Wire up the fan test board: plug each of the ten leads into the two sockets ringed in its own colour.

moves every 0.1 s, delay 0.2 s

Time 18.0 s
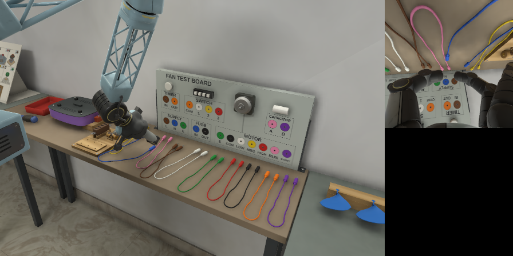C527 R458634486525575562413488549022t500476658i530625657m500521660r470625657e479476414

R506524514e506525511
R506524515e506526510
R505522511e505524509
R503519508e504520507
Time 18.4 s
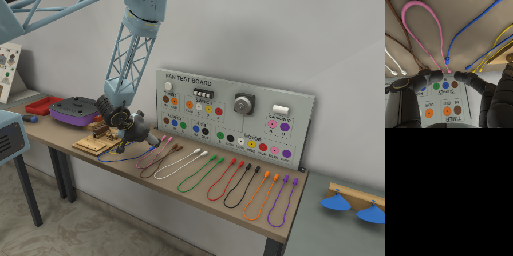C527 R459639489525575562413488549022t500476658i530625657m500521660r470625657e480482417

R502516505
R501514502
R500512500
R499511499
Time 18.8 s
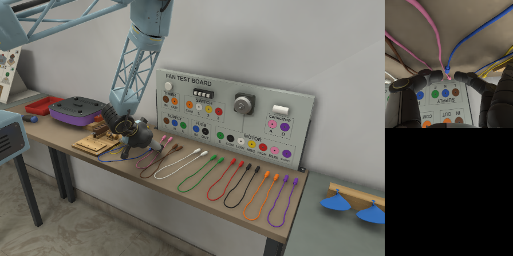C527 R461648493525575562413488549022t500476658i530625657m500521660r470625657e482491420

Rt500500501
R499507499t500502502m500496500
Rt500503502m500495500
Rt500503502m500495500
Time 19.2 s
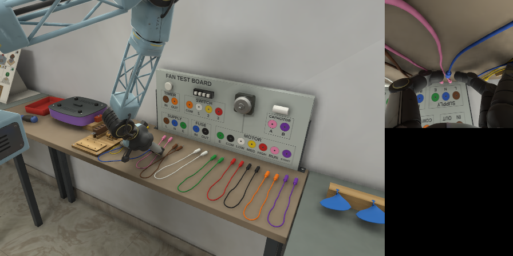C527 R461650493526574562413489549020t500477656i530626656m500521660r470625657e482493422

Rt500503502m500495500
Rm500495500
Rt500503502m500495500
Rm500498500
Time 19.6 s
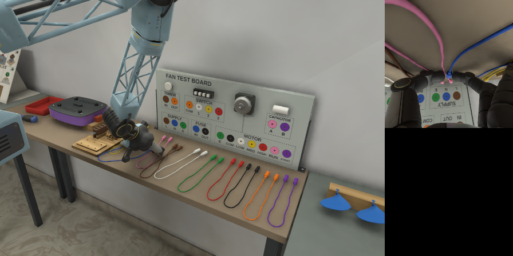C527 R462650493526574562413489549012t500480656i530626656m500516660r470625657e482493422

Rt500503501m500501500
Rt500503501
hold
Rt500503502
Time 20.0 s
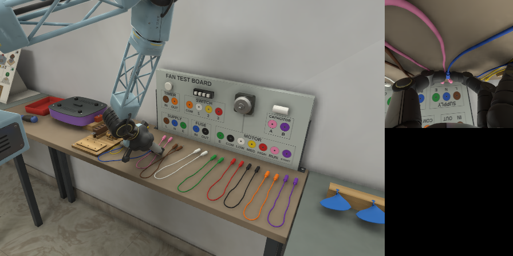C527 R462650493526574562413489549008t500482656i530626656m500513660r470625657e482493422

Rt500503502
Rt500503502
Rt500503502
hold
